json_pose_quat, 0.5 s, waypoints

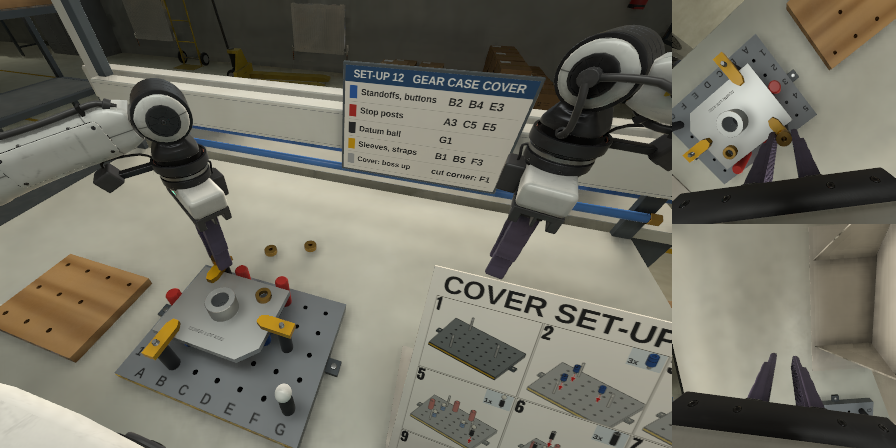R 502 -89 169, 0 0 -100, -99 16 0, 27. L 396 353 107, 0 0 -100, 45 89 0, 27. Base. Camera 148 31 500, 69 27 -67, 37 -93 0
{"right": {"position": [0.502, -0.089, 0.169], "rotation": [0.000, 0.648, -0.762, 0.002], "gripper": 0.027}, "left": {"position": [0.396, 0.353, 0.107], "rotation": [0.000, 0.230, 0.973, 0.001], "gripper": 0.027}, "base": [0.000, 0.000, 0.000]}

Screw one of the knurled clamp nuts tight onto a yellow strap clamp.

{"left": {"rotation": [0.001, 0.222, 0.975, 0.001], "gripper": 0.042}}
